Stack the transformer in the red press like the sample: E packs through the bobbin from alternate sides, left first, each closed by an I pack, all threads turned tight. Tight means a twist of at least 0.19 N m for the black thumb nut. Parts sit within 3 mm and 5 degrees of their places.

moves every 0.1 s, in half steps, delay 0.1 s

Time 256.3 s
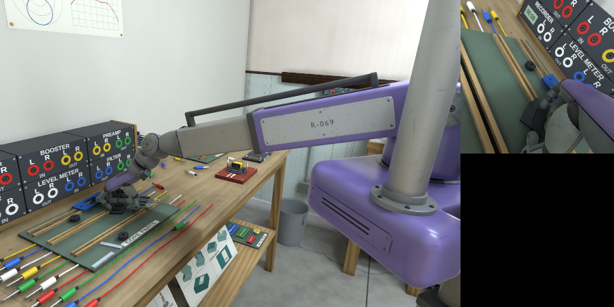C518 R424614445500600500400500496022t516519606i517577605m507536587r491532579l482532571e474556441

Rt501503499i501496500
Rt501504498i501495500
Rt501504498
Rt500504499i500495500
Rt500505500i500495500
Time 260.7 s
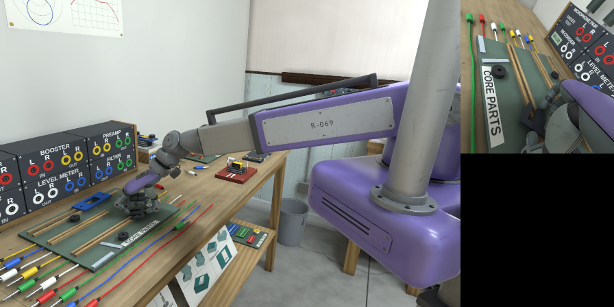C518 R440612437499600495404498471022t516519606i516576605m507536586r491531578l482532569e488554441

hold
R503482501
R503468501
R502460499
R502464499
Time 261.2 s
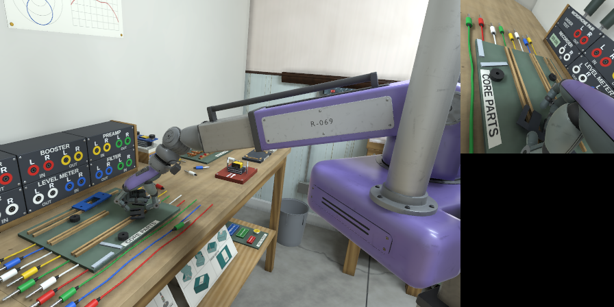C518 R440608437499600495404498471022t516519606i516576605m507536586r491531578l482532570e488552441

R502476499
hold
hold
hold
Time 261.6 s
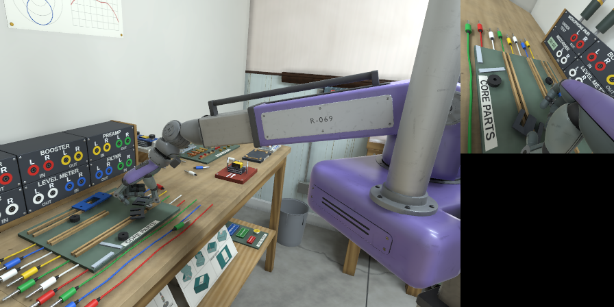C518 R440604437499600495404498471022t516519606i516576605m507536586r491531578l482532570e488548441

Ri500501502
Rt501496505i499507508
Rt502486513i498517513
Rt499477515i499521511
Rt496477509
Rt499486503i501508500
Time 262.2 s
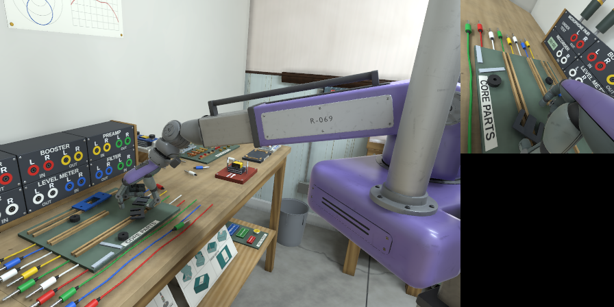C518 R440604437499600495404498471044t518505619i514593619m507536586r491531578l482532570e488548441

Rt501493500i501505499
hold
Rt499498500
R501498502500508500500t499505500i500496501
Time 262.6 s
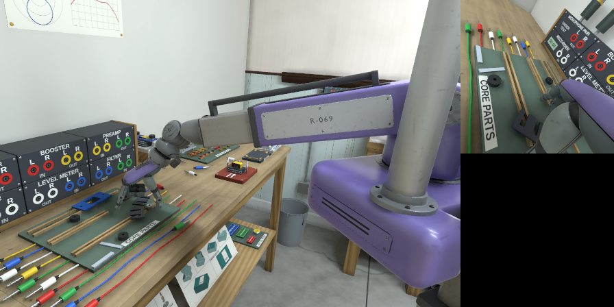C518 R440604437499600495404498471063t517491622i516603619m507536586r491531578l482532570e488548441

R501498502496522499500t499509500i500493502
R503498501493540498500t499511500i499491503
R505498502489552498500t499511500
R505498502489560498500t500511500i500493502
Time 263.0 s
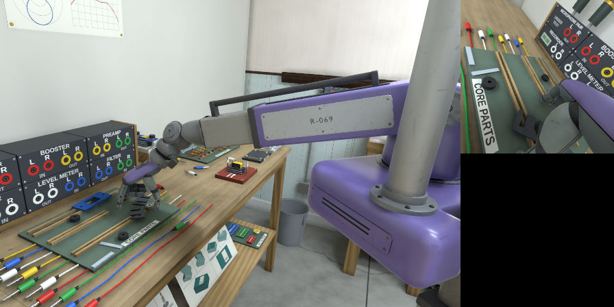C518 R440604437499600493401498484052t515499622i515596621m507536586r491531578l482532570e490548439

R503498503487562500500t500504500i500496501
R503498503488564502500t500502500i500495501
R505500502489562504500i500495501
R504500501489562504500t500501500
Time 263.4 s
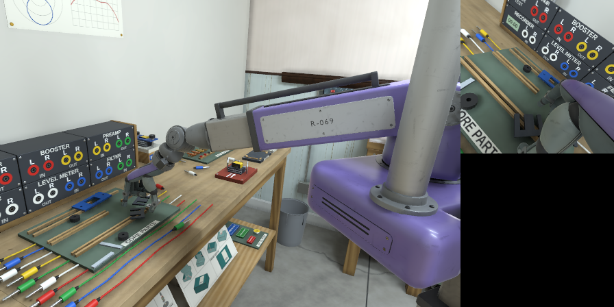C518 R440604438495599485403499526040t515507622i515590622m507536586r491531578l482532570e493548432

R504498501489562506500t500502500
R505498502489564506500t500501500i500499500
R507498502490564508500t500504500i500493501r500500499
R504498501490562508500t500498500i499500500r500500499
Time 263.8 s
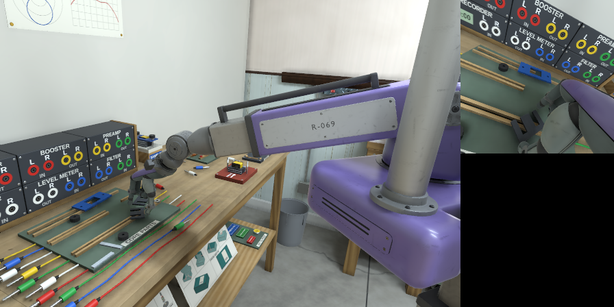C518 R441604438484597482423499564036t515509622i515585623m507536586r491531578l482532570e495549424

R504500501493562509500t500499500i500499500
R504500501495556508500t500499500i500503500r499500500
R504500501496546508500t500501500i500502500r499500500
R504498501496530506500r500500499
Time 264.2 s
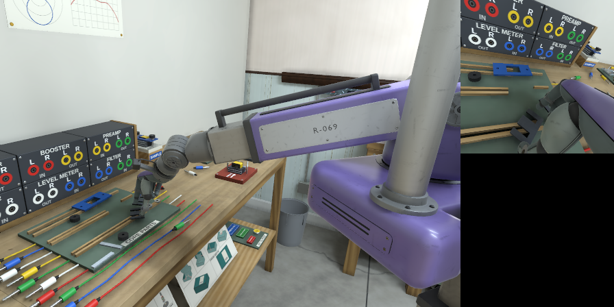C518 R441604438472595486455500589036t515509622i515583623m507536586r491531578l482532570e494550416

R503498501499514503500r501500500
R502498499
hold
hold
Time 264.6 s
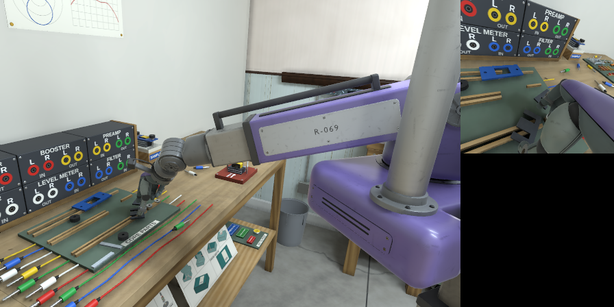C518 R441604438468594489467500594036t515509622i515585623m507536586r492531578l482532570e493550413

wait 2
R501510502498502501500
R501522502
R501528502500502500500
R500522500
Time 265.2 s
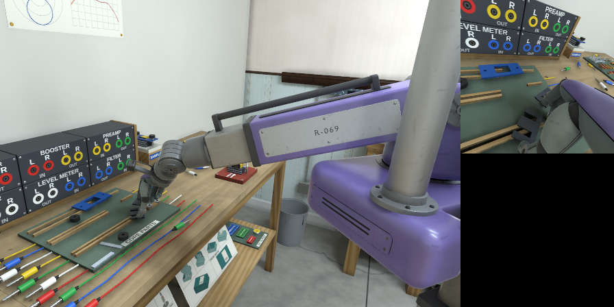C518 R441606438468594489468500595036t515509622i515585623m507536586r492531578l482532570e493552414

R502514499
hold
hold
Rt499501500i500498500
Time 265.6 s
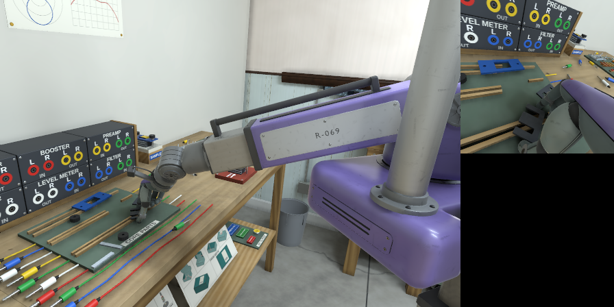C518 R441609438468594489468500595035t516510622i515585623m507536586r492531579l482532570e492555413

Rt499504500i500495500
Ri500494500
Ri500493500
Rt499502500i500498500
Rt499504500i500494500r500500499
Rt500508500i501490500m500499496r500499496l501499497
